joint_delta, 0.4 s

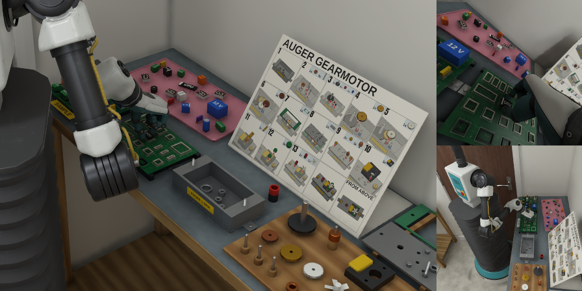R joints -36 17 129 -22 -80 71, 225 -365 32, 0 -2 -100, 53 -85 1, 6, tips 14 31 125, 16 60 126, 6 44 67, -10 41 60, -22 40 54. Torso joints 447. Base. Camera -1234 -315 1039, 81 -12 -58, -11 -99 6

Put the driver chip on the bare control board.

R499503518502484496509t500495500i499507500m500500502r500500503l501500502 B500500500
